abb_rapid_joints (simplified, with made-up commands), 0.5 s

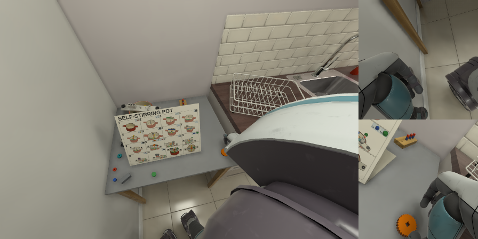R joints 64 105 -127 141 -24 -53 120, 196 -471 855, 3 -1 -100, 91 -42 3, 35, tips 23 20 140, 23 96 141, 9 54 93. L joints -37 18 -9 114 2 -55 19, 80 221 561, -45 -1 -89, -89 0 45, 30, tips 21 -33 153, 30 -83 154, 6 -83 155. Torso joints 557. Base. Head -36 51. Camera 104 -45 1532, 51 -37 -78, -59 -81 0
T_ROB_R: MoveAbsJ [63.9,105.4,-126.6,140.6,-24.0,-53.4,119.8], v10, fine, tool0;
T_ROB_R: g_MoveTo 34.8;
T_ROB_R: Set_thumb [23.4,19.9,139.5];
T_ROB_R: Set_index [23.1,95.8,141.2];
T_ROB_R: Set_middle [8.7,54.3,92.7];
T_ROB_L: MoveAbsJ [-37.1,17.8,-9.2,113.9,2.3,-55.2,18.9], v10, fine, tool0;
T_ROB_L: g_MoveTo 29.6;
T_ROB_L: Set_thumb [21.0,-33.1,152.9];
T_ROB_L: Set_index [29.6,-82.9,154.4];
T_ROB_L: Set_middle [6.0,-83.3,154.9];
Set_torso [557.5];
Set_base [0.0,0.0,0.0];
Set_head [-36.0,51.0];

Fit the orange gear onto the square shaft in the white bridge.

T_ROB_R: MoveAbsJ [56.3,96.9,-123.3,135.6,-27.4,-57.7,127.4], v100, fine, tool0;
T_ROB_R: g_MoveTo 34.6;
T_ROB_R: Set_thumb [23.4,19.8,139.5];
T_ROB_R: Set_middle [8.8,54.8,92.2];
T_ROB_L: MoveAbsJ [-37.1,17.8,-9.1,114.1,2.3,-55.1,19.0], v10, fine, tool0;
T_ROB_L: g_MoveTo 29.8;
T_ROB_L: Set_thumb [21.0,-32.9,153.0];
T_ROB_L: Set_index [29.6,-83.6,154.6];
T_ROB_L: Set_middle [6.0,-83.1,155.3];
Set_torso [556.2];
